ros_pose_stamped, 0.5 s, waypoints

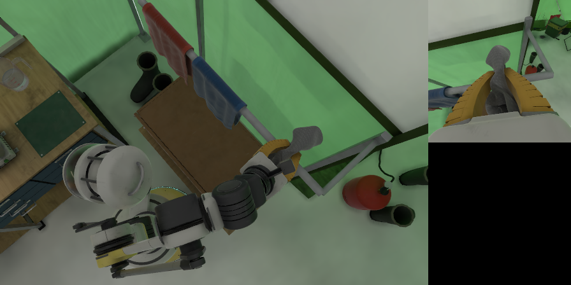R 476 268 1519, 54 54 -64, 71 -71 0, 15. Camera 291 115 2287, 0 20 -98, 100 6 1
pose: {position: {x: 0.4757, y: 0.2676, z: 1.5192}, orientation: {x: -0.838, y: -0.346, z: -0.390, w: 0.161}}
gripper: {position: 0.0154}

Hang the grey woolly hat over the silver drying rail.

pose: {position: {x: 0.4752, y: 0.2670, z: 1.5056}, orientation: {x: -0.840, y: -0.343, z: -0.389, w: 0.161}}
gripper: {position: 0.0089}
